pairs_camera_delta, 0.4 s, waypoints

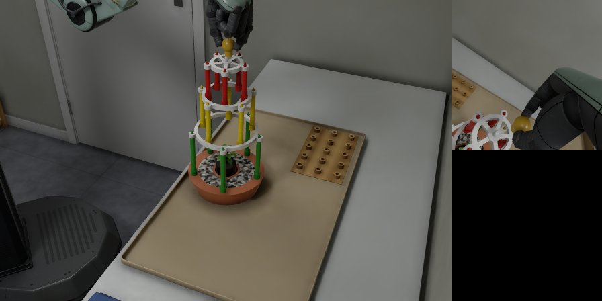R 8 -241 1075, -2 80 60, 89 29 -35, 13, tips 20 32 149, 21 76 150, 8 54 76, -13 51 67. Base. Camera 907, 0 -80 -60

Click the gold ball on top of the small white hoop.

position x=-4 y=-12 z=+28 rotation rx=+0.5 ry=-1.8 rz=-0.1 grip=-13 thumb thumb_x=+2 thumb_y=+16 thumb_z=-4 index index_x=+2 index_y=-13 index_z=-4 middle middle_x=+0 middle_y=+0 middle_z=+0 ring ring_x=+0 ring_y=-1 ring_z=+1 | base forward=+0 left=+0 turn_left=+0.0
